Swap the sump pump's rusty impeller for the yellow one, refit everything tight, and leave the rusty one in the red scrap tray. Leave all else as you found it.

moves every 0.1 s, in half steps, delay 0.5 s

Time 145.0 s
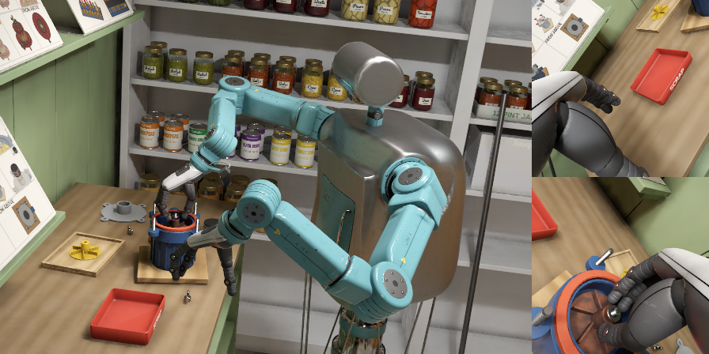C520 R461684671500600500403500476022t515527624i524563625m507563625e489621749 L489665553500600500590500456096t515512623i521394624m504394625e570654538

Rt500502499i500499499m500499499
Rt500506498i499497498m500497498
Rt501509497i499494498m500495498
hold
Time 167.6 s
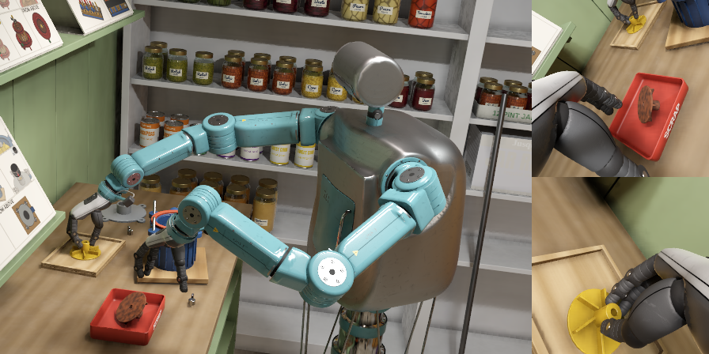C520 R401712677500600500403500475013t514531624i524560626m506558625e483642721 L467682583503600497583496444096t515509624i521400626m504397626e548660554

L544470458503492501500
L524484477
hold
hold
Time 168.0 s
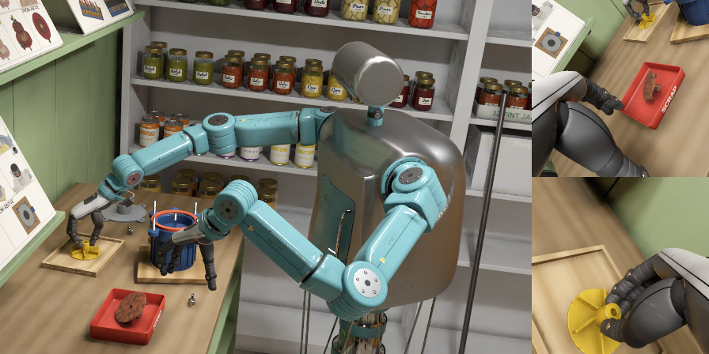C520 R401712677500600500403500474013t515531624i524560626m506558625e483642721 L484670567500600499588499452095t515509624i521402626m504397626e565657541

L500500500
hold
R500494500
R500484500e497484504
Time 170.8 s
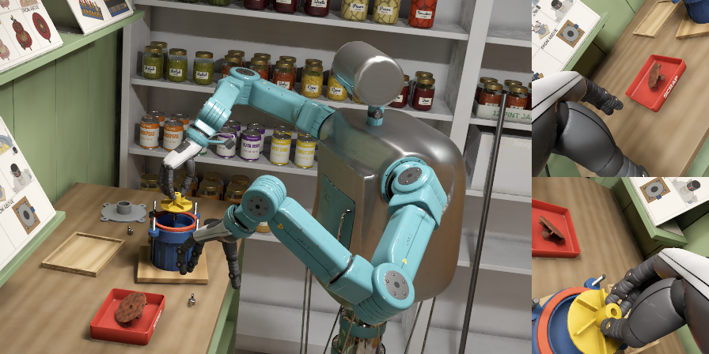C520 R460669671500600500418500442013t515531624i524560626m506558625e494616757 L491664559500600500590500456095t515509624i521402626m504397626e571655538

R500526500
R500528500
R500528500
R500528500
R500528500
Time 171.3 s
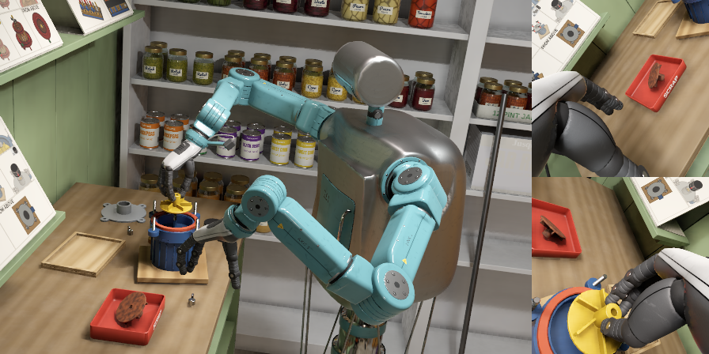C520 R460671671500600500419500441013t515531624i524560626m506558625e494617757 L491664559500600500590500456095t515509624i521402626m504397626e571655538

R500526500
R500526500
R500526500
R500526500
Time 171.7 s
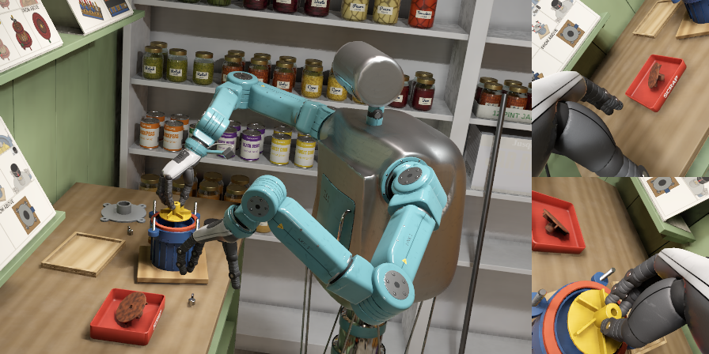C520 R460677671500600500419500441013t515531624i524560626m506558625e493620757 L491664559500600500590500456095t515509624i521402626m504397626e571655538

R500520500
R500512500
hold
hold
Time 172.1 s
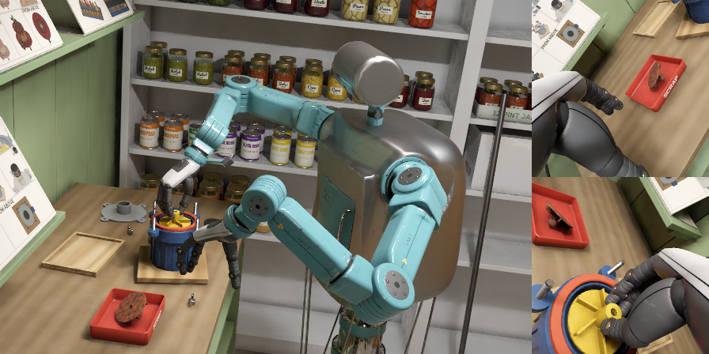C520 R460682671500600500419500441013t515531624i524560626m506558625e493622757 L491664559500600500590500456095t515509624i521402626m504397626e571655538

Rt503516495i497488495m500496498
Rt501505499i499496499m500498500
R500500500500498500500t500499500i500501500m500501500
Rt500499500i500501500m500501500
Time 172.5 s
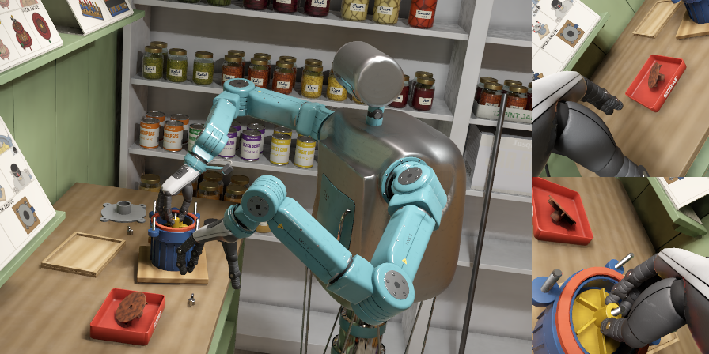C520 R460686671500600500419500441013t515531624i524559626m506558625e493624756 L491664559500600500590500456095t515509624i521402626m504397626e571655538

R500500500500498500500t500499500i500502500m500502500
R500500500500498500500t500498500i500502500m500503500
R500500500500498500500t501495500i500507500m500507500
Rt501491500i500510500m500510500
R500496500t501495500i500508499
R500488500t500498500m501505500
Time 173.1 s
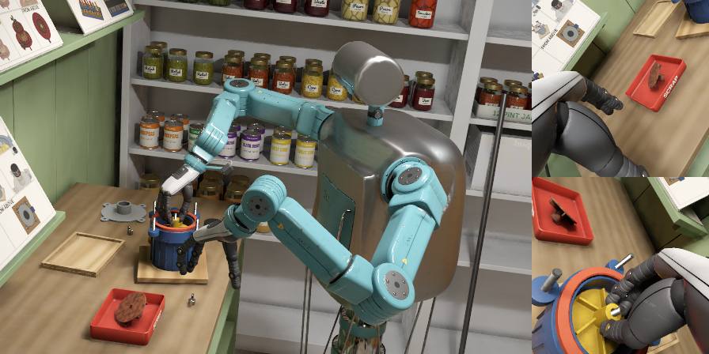C520 R460686671500600500420500441017t514529625i524561626m506560625e493624757 L491664559500600500590500456095t515509624i521402626m504397626e571655538

R502474499e502480499
R502464499
R500458500
R499458503
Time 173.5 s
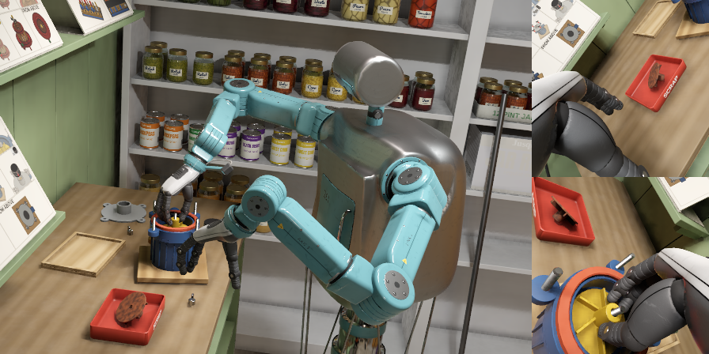C520 R460686671500600500420500440031t515523625i524569626m506568625e493624757 L491664559500600500590500456095t515509624i521402626m504397626e571655538

R500462509500502500500
R501470515500504500500i500499500
R502484513
hold
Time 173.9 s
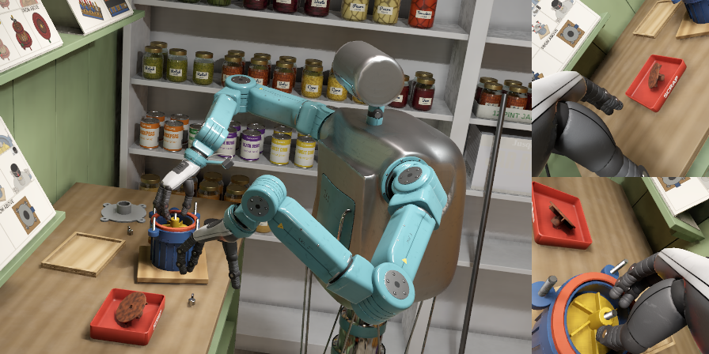C520 R460680671500600500420500440034t515522625i524572625m507571625e494620757 L491664559500600500590500456095t515509624i521402626m504397626e571655538

R500500500
hold
Ri500501501
Rt500497501i499506502m499496498
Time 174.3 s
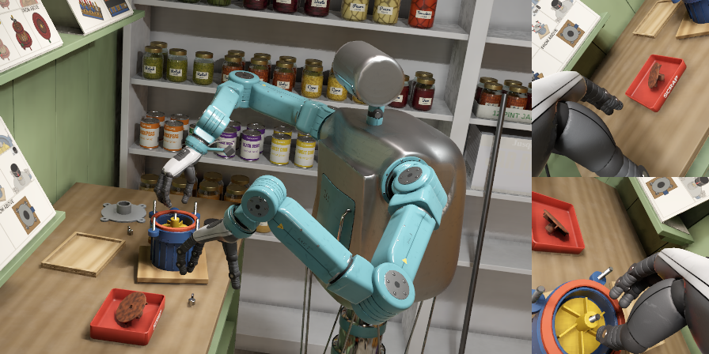C520 R460673673500600500419500441034t515522625i524571625m507571625e495618759 L491664559500600501590500456095t515509624i521402626m504397626e571655538

Rt500486501i497517502m498483487
Rt500474501i494526500m499474469
Rt500471498i493527497m500477460
Rt500478497i494518496m501490468
Rm501498480
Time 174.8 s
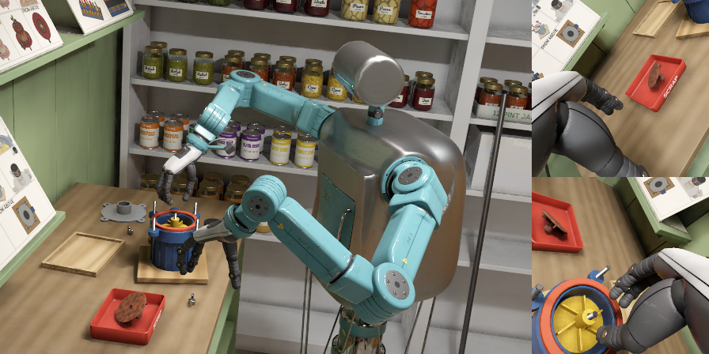C520 R461673673500600500419500441035t515522625i524573626m506570625e495618759 L491664559500600500590500456095t515509624i521402626m504397626e571655538

Rm501500491
Rm500500495
hold
Rm500500499
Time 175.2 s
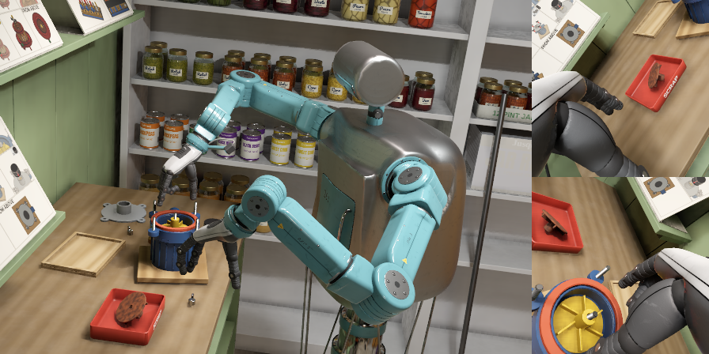C520 R461673673500600500419500441066t515492624i517603625m506543584e495618759 L491664559500600500590500456095t515509624i521402626m504397626e571655538

hold
R500500509t500503501i499491502
R504500538500506500500t500508502i499485502
R506500573500514500500t500511501i500483497
R507508597500518500500t500512501i500488493
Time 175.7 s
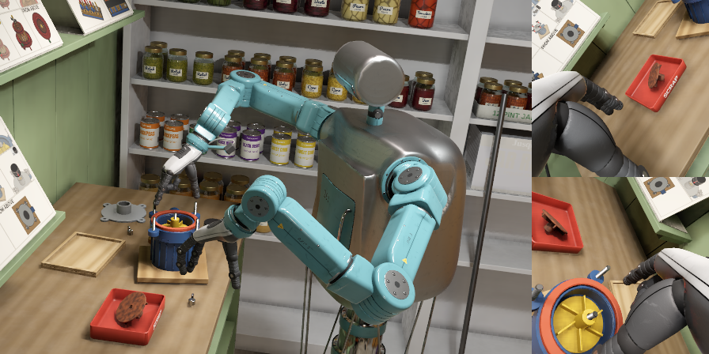C520 R461673673500600500419500441072t515488623i516605624m506543575e495618759 L491664559500600500590500456095t515509624i521402626m504397626e571655538

R509520605500518500500t500509498i500490486
R509540601502520499500t500509493i501490486
R509560592502520499500t500511486i501490490
R507580575500520500500t501511484i502490495
R505592558500520500500t501510488i501496499
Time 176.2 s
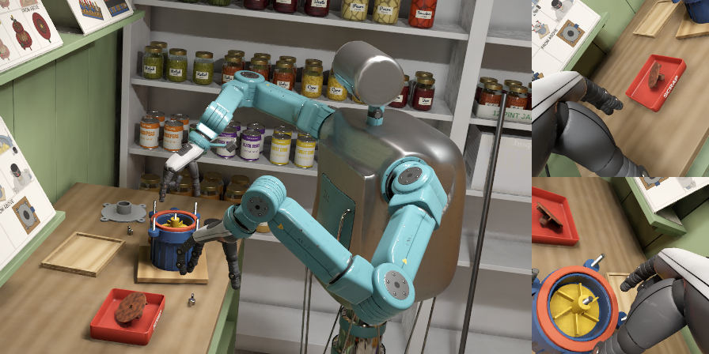C520 R461673681500600500416500445057t515495625i515591625m506543575e500619766 L491664559500600501590500456095t515509624i521402626m504397626e571655538

R505602540502520499500t501511494i501496500
R502604526500518500500t499501500i500498499m500500499
R502590513500514500500t500504499i501492498m500500497
R501568506500512500500i500499500m500501500e476510483
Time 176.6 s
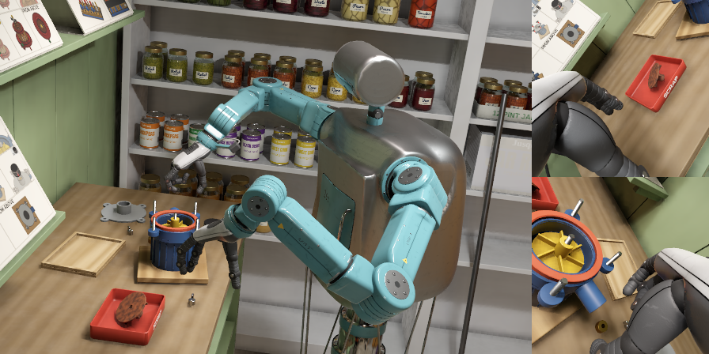C520 R464683704500600500409500459033t516511616i516575608m506543574e517628782 L491664559500600501590500456095t515509624i521402626m504397626e571655538

R501536502t501504499m500500501
Rt500501500
Rt500502500
hold
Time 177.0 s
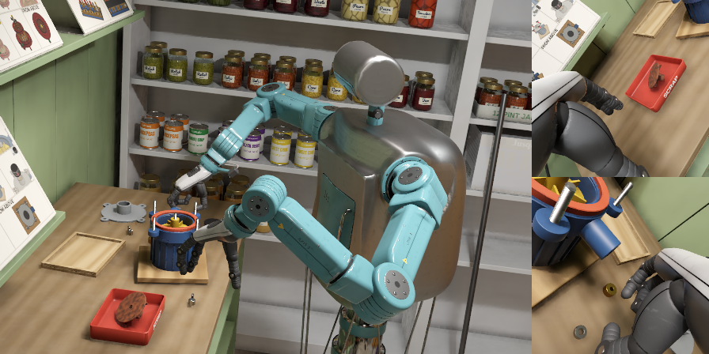C520 R464704712500600500404500472022t516520608i517570607m506543574e517632781 L491664559500600500590500456095t515509624i521402626m504397626e571655538

R500504500
R502522499
R503538501
R503542501
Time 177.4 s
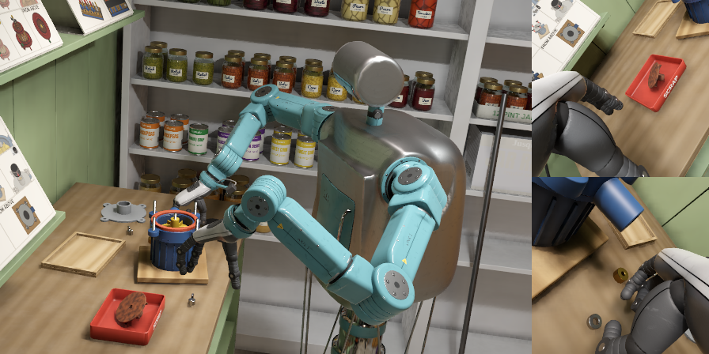C520 R465711712500600500403500476018t516523607i517569608m506543574e515632780 L491664559500600500590500456095t515509624i521402626m504397626e571655538

R500540500
R500538500
R500534500
R500520500
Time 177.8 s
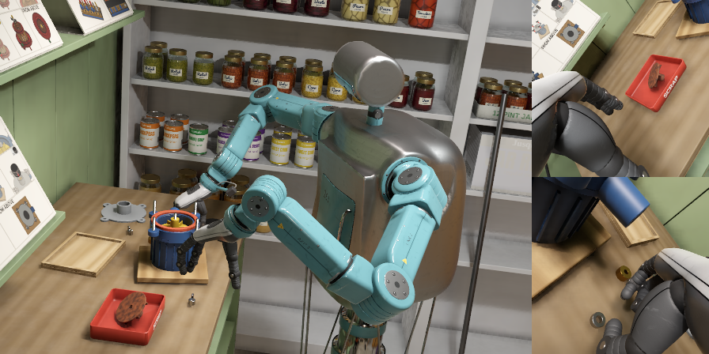C520 R465714712500600500403500476017t517525607i517569608m506543574e515633780 L491664559500600500590500456095t515509624i521402626m504397626e571655538

hold
hold
R500502500500502500500t501503500i500497501
Rt501505500i500496501
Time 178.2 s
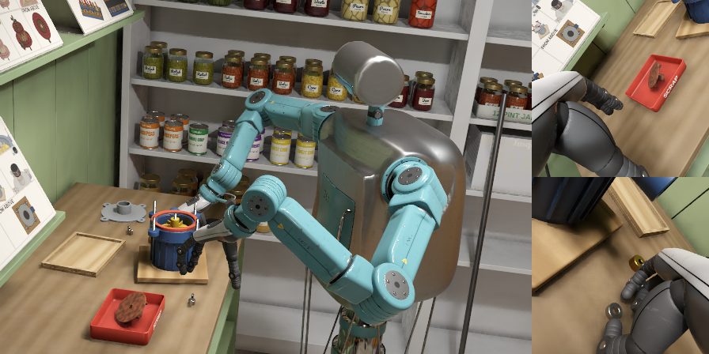C520 R465723712500600500403500476017t517525606i517569608m506543574e511636777 L491664559500600500590500456095t515509624i521402626m504397626e571655538

Ri500495501
R503504501502498499500i501495500
Rt500502500i500495500
Ri500495500
R501502502t500502500i500496500
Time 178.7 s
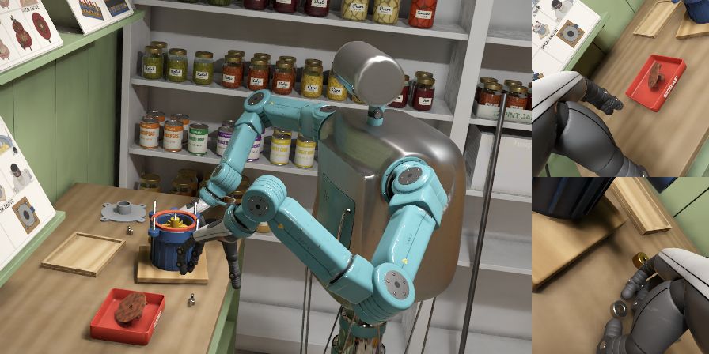C520 R465723712500600500403500476016t517525606i517568607m506543574e511637777 L491664559500600500590500456095t515509624i521402626m504397626e571655538

Rt500499500i500500501
Rt500501499i500499499m500500499
Rt500502499i500498499m500500497
hold
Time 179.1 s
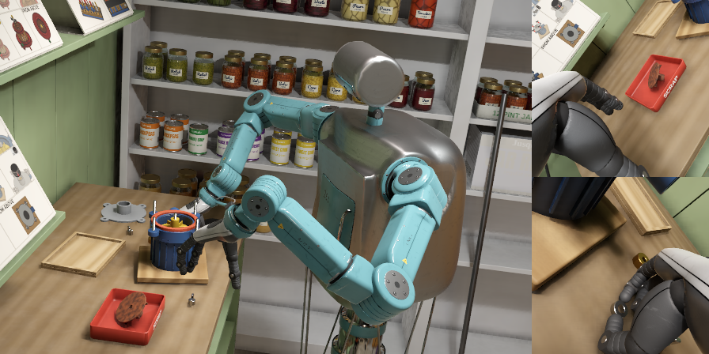C520 R465723712500600500403500476008t517530606i518562607m506543574e511637776 L491664559500600500590500456095t515509624i521402626m504397626e571655538

Rt501503499i501497499m500500497
Ri501496499m500500497
Rm500500497
Rt500502499m500500497
hold
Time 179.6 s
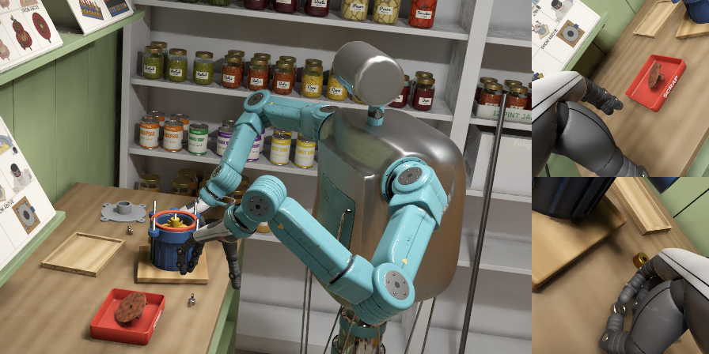C520 R465724712500600500403500476006t517531606i518561607m506543572e511637776 L491664559500600500590500456095t515509624i521402626m504397626e571655538

Rm500500497
R503498501
R503494501
R500488500m500501498
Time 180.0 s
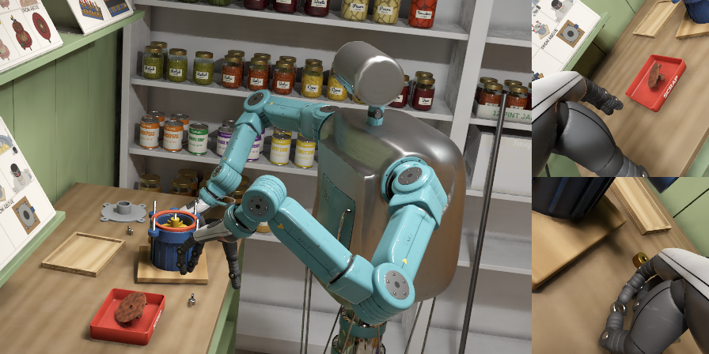C520 R465723712500600500403500476006t518532606i518561607m506544568e511637777 L491664559500600500590500456095t515509624i521402626m504397626e571655538

R499482498
R499480498
R498476501
R500452500
R498424496
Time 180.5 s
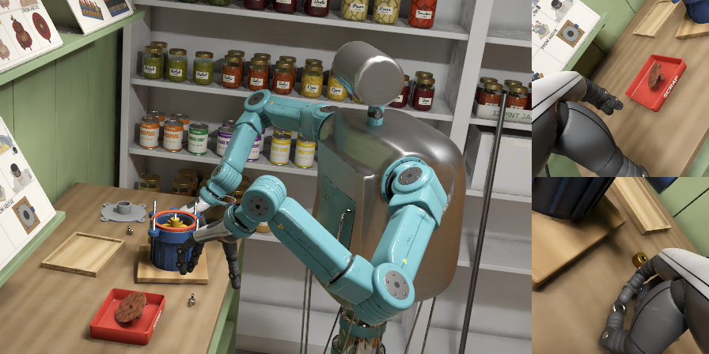C520 R465722712500600500403500476006t518532606i518561608m506544565e512636777 L491664559500600500590500456095t515509624i521402626m504397626e571655538

R499404489
R499394480
R497394468e492472497
R495398455e473468482
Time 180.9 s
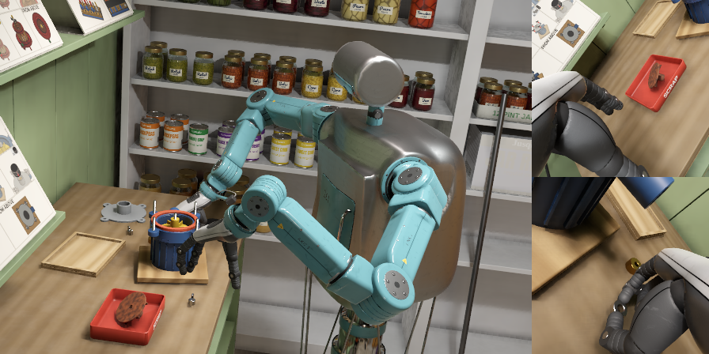C520 R465716712500600500403500476006t518532606i518561608m506545564e514634779 L491664559500600500590500456095t515509624i521402626m504397626e571655538

R493408438e452464464
R492420423
R490436409
R490454400
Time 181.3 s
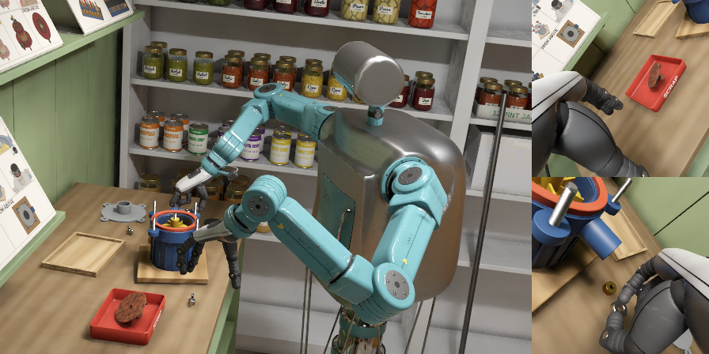C520 R465694708500600500403500476006t518532606i518561608m506545564e516629781 L491664559500600500590500456095t515509624i521402626m504397626e571655538

R490478393
R490502397e439480401
R492530428e459496429
R496548462498500501500
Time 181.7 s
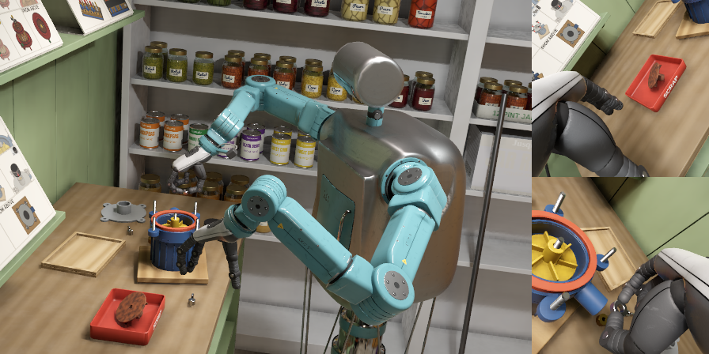C520 R463678695500600500403500476006t518532606i518561608m506545564e508623774 L491664559500600500590500456095t515509624i521402626m504397626e571655537

R499538489
R499516498
hold
hold
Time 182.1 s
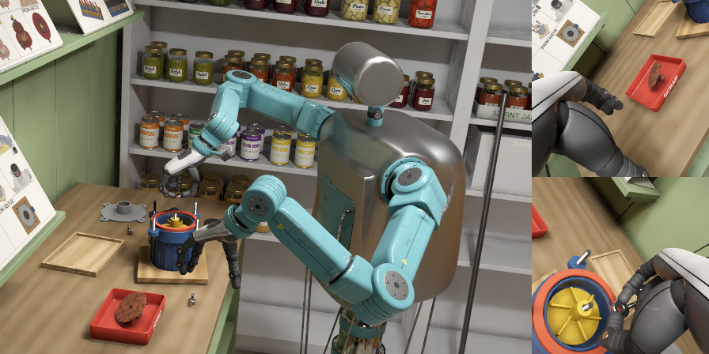C520 R460677673500600501403501476006t518532606i518561608m506545564e491617751 L491664559500600500590500456095t515509624i521402626m504397626e571655537

hold
R501504502
R501508502
R500512500
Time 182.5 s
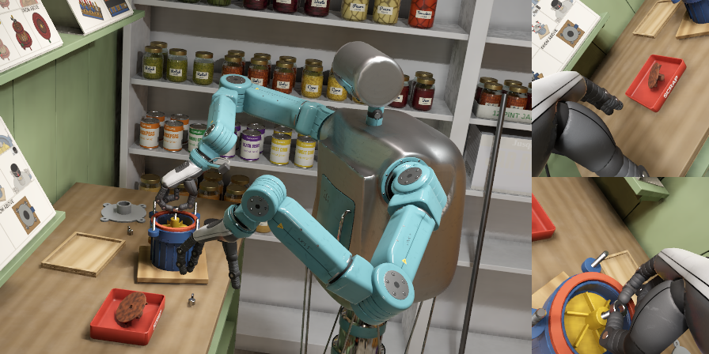C520 R460682671500600500403500476006t518532606i518561608m506545564e489620749 L491664559500600500590500456095t515509624i521402626m504397626e571655538

R500514500
R500514500
R500514500
R500512500
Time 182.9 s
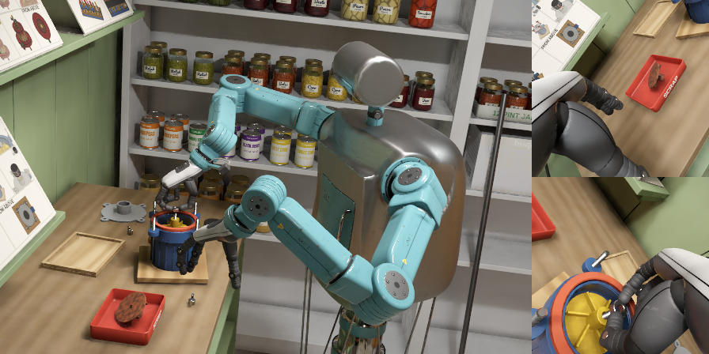C520 R460682671500600500403500476006t518532606i518561608m506545564e489620750 L491664559500600500590500456095t515509624i521402626m504397626e571655538

R500508500
hold
hold
hold
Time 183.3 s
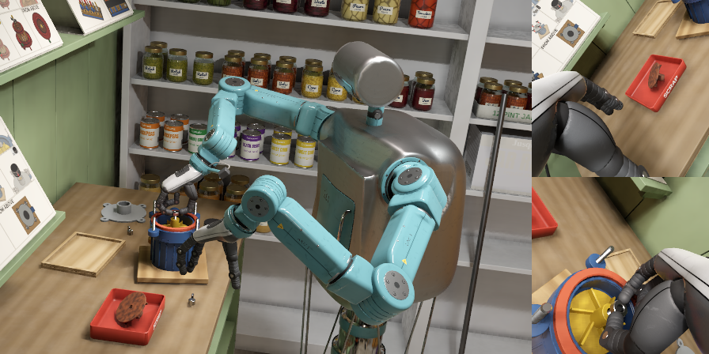C520 R460685671500600500403500476006t518532606i518561608m506545564e489621749 L491664559500600500590500456095t515509624i521402626m504397626e571655537

Rt499501500i500498499
Rt499500500i500499500
R500500500500498500500t500499500i500501500
Rt500498500i500502500
R500500500500498500500t501497500i500503500
R500498500500498500500t500496500
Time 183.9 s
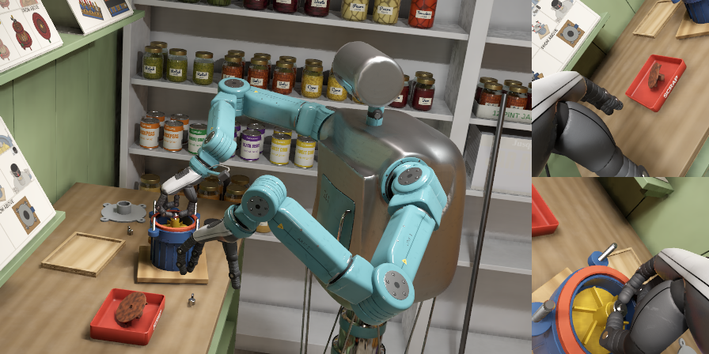C520 R460686671500600500403500476006t518532606i518561608m506545564e489622749 L491664559500600500590500456095t515509624i521402626m504397626e571655538

R500494500t499494500i499506499m500499504
R500488500t499496500i499505500m500500506
R500474500i499504500m500500506
R500462500m500500506
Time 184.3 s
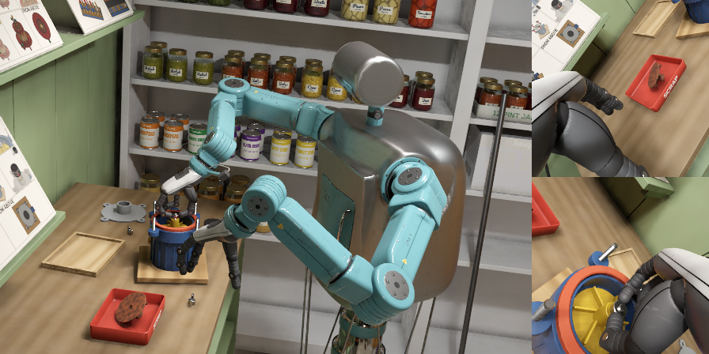C520 R460686671500600500403500475009t518530607i518563608m506545564e489622749 L491664559500600500590500456095t515509624i521402626m504397626e571655538

R500470500
R500486500
Rm500500502
Rm500500501
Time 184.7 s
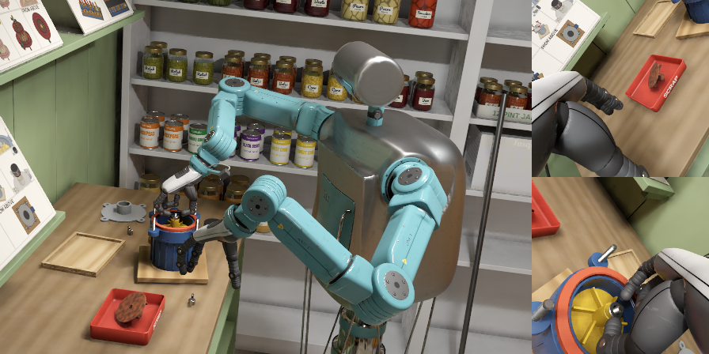C520 R460685671500600500403500474016t517525606i518568608m506544567e489622750 L491664559500600500590500456095t515509624i521402626m504397626e571655538

hold
hold
Rt500499501i500502502m500500501
Rt501494509i500509511m499501512
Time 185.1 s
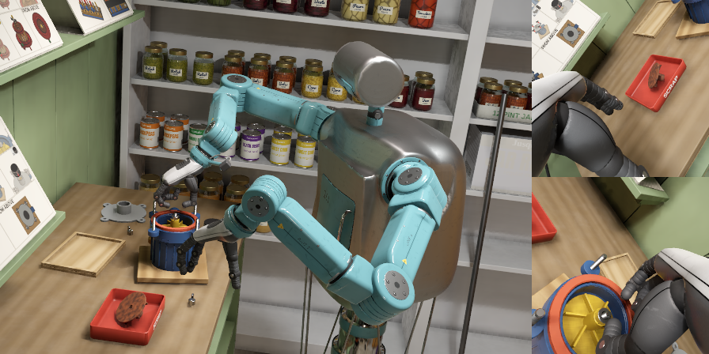C520 R461680671500600500403500474017t517524607i517569608m506544573e490620750 L491664559500600500590500456095t515509624i521402626m504397626e571655538

Rt500482516i501522516m498510532
Rt499471515i503530513m499539546
Rt500471508i506525505m501559537
Rt499480501i506514500m502547518
Rt498491499m502529503
Rm501511500
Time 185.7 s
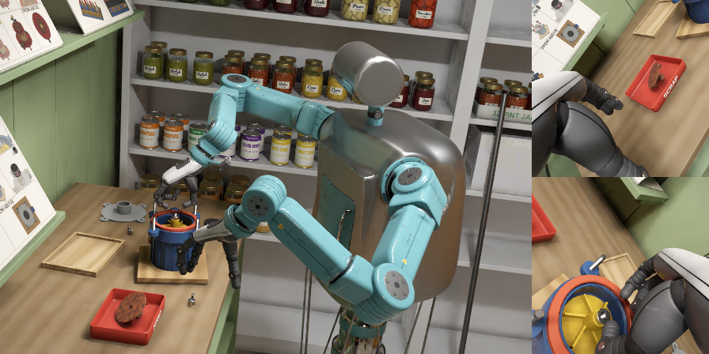C520 R460679671500600500403500474029t518518615i517580619m506544588e490620750 L491664559500600500590500456095t515509624i521402626m504397626e571655538

Rm500506500
hold
hold
hold
